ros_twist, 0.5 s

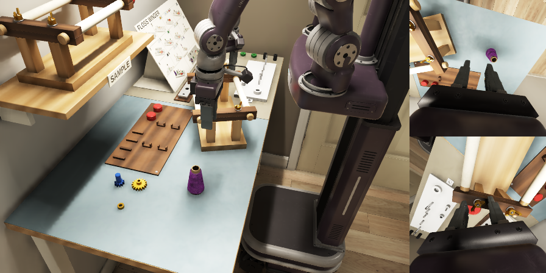R 373 -41 152, 2 0 -100, 68 73 1, 45. L 338 349 199, 0 0 -100, 0 100 0, 36. Base. Camera 177 1026 700, 19 -76 -63, -97 -26 1

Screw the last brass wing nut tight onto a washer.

right_twist: {linear: {x: 0.001, y: 0.000, z: 0.002}, angular: {x: -0.04, y: 0.00, z: 2.08}}
right_gripper: {position: 0.045}
left_twist: {linear: {x: 0.000, y: 0.000, z: 0.000}, angular: {x: 0.00, y: 0.00, z: 0.00}}
left_gripper: {position: 0.036}
cmd_vel: {linear: {x: 0.000, y: 0.000}, angular: {z: 0.000}}
